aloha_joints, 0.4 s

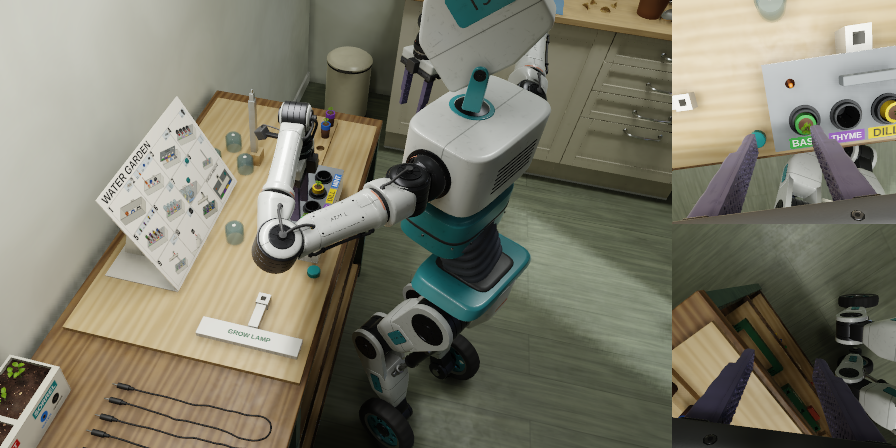R joints 120 62 -109 120 -73 86 -22, 380 -250 172, 1 7 -100, -98 21 1, 66. L joints 87 81 -65 134 -73 106 -94, 291 314 185, -3 -3 -100, 51 -86 1, 60. Torso joints 327. Base. Camera -416 1030 1148, 45 -54 -71, -73 -68 6
[1.513, 1.411, -1.135, 2.332, -1.266, 1.842, -1.640, 0.47, 2.094, 1.084, -1.910, 2.101, -1.268, 1.499, -0.381, 0.52, 0.327, 0.000, 0.000, 0.000]

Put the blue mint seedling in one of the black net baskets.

[1.530, 1.435, -1.119, 2.351, -1.271, 1.854, -1.648, 0.47, 1.951, 0.802, -1.885, 1.786, -1.249, 1.342, -0.476, 0.52, 0.327, 0.000, 0.000, 0.000]
